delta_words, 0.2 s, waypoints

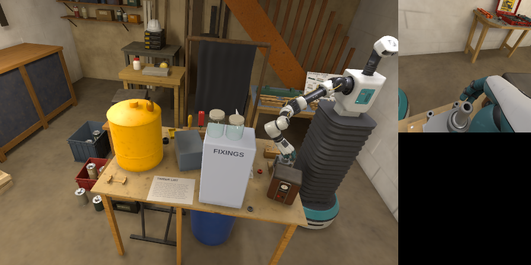R 590 868 1033, 28 93 23, 62 1 -79, 53, tips 15 13 124, 24 81 126, 7 81 125, -10 41 64, -22 40 58. Base. Camera 1038, 3 57 82, 100 -5 0

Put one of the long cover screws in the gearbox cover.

R left 1 up 42 away 1 tipaway 0 close 1t500500500i500500500m500500500r500500501l500500500 B500500500
